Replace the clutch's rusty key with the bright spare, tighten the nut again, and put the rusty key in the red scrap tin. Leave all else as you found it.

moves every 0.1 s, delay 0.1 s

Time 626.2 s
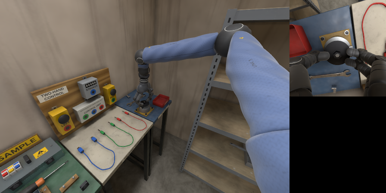C532 R499626434500600500436500423042t500467659i515532660m485532660e586511375 E487531

R499506499500448499500e492490498
R500506499500448500500i500503503e492488497
R500506499500448500500t500498501e492488497
R500506499500448500500t500497501m500505503e492489497
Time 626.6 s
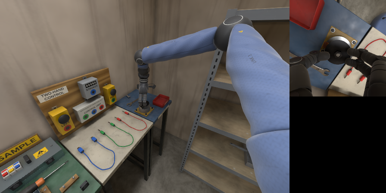C532 R499626434500600499505499400043t500468659i515534660m485532660e583504374 E487531

R500506499501447500500i500501503e491489497
R500506499501447500500e491489497
R500506499501446500500e491488496
R500506499500446500500i500499502e490488496
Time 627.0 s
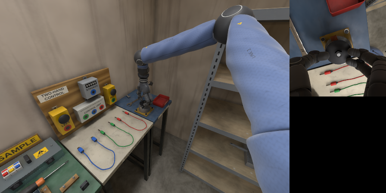C531 R498626434500600500573499431046t500466659i515535661m485534660e578497371 E487531

R501506499500446500500i500498502m500502502e490489496
R501506500500446501500i500497502e491488495
R501506500500445501500m500501502
R500506499500445501500
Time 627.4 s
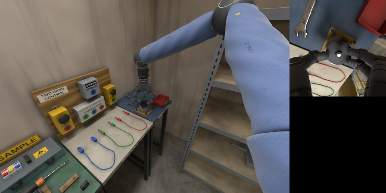C531 R499626434501600500600499502045t500466659i515532661m485534661e573490368 E487531

R500506499500446501500i500499502m500501502
R500506499499447501500m500501502
R500506499499448501500t500500501m500501502
R500506499499452501500m500501502e493497499
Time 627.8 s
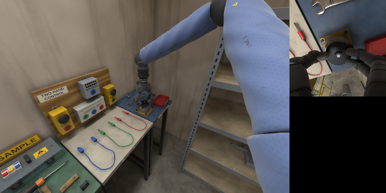C531 R499626434501600500571499570044t500465659i515531660m485533660e568483365 E487531

R499506498499460500500e506510506
R499506498499470500500t500501501i500502502e513519510
R499506499499483501500i500502501m500501501e510517509
Ri500503501e503510506
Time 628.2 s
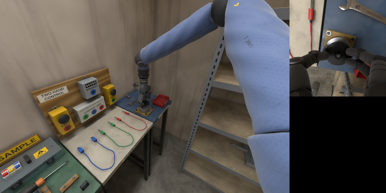C532 R499626433500600501535499593043t500466659i515530660m485532660e571485366 E487531

Rt500501500
hold
R499504499500502500500i500503501e502510505
R499499500500512500500i500504502m500500502e513519509
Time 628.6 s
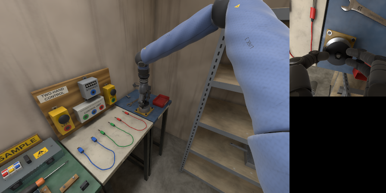C531 R499626433500600501536499593043t500467658i515531660m485533660e572486366 E487531

R499495500499525500500e524533514
R500495499500539500500e527539516
R501496498500548500500i500499499m500499499e519533513
R500497498500551500500
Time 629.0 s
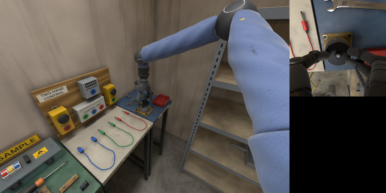C532 R499624433500600500578500563045t500467659i515534661m485533662e582498370 E487531

R499498498500550500500i500498499
R499499498500550499500
R499499499500550499500
R499499499500550500500e503516506
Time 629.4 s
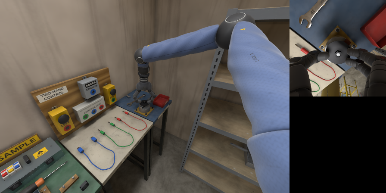C532 R499624433500600500600500494043t500466659i515533661m485532661e585506373 E487531

R499499499501550500500
R499499499501550500500
R499500498500550500500
R499500499500546500500
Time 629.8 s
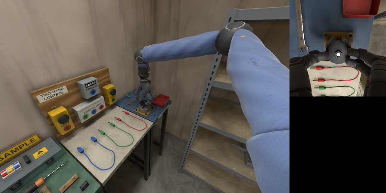C532 R499624433500600500569500428043t500466659i515533661m485532661e588512375 E487531

R499502499500538499500
R499503500500526499500
R499506499500513500500
R499506499501499500500
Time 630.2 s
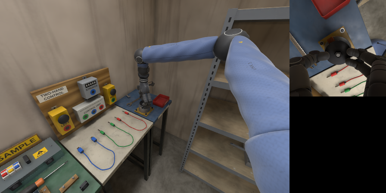C532 R499626433500600500535500406043t500467659i515532660m485532660e588516376 E487531

R499506499500485500500
R499505499500473500500
R499505499500460500500m500501501
R499505499500452500500t500499501
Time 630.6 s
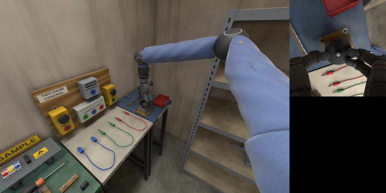C532 R499626434500600500565500424042t500467658i515532659m485532659e587515376 E487531

R499505499500449500500
R499505499500448500500m500501502
R500505499500448500500t500498502i500500502e494488497
R500504499500448500500t500497502m500502502
